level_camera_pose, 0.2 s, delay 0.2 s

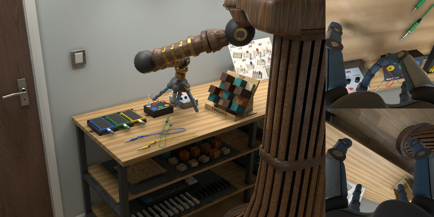R 885 655 2240, 0 100 0, -93 0 -38, 195, tips 0 -110 179, 109 0 179, 0 109 179, -109 0 179. L 67 889 2124, -14 99 5, -32 0 -95, 3, tips 0 10 163, 130 0 170, 0 -12 163, -134 0 168. Base. Camera 938, 0 39 92, 100 1 0
R721664810500600500407500462195t500500500i500500500m500500500r500500500 L517722781486599505468500405003t500500500i500500500m500500500r500500500 B500500500

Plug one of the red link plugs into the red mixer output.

L517724781486599505468500405000t500498498i502500499m500502498r496500497
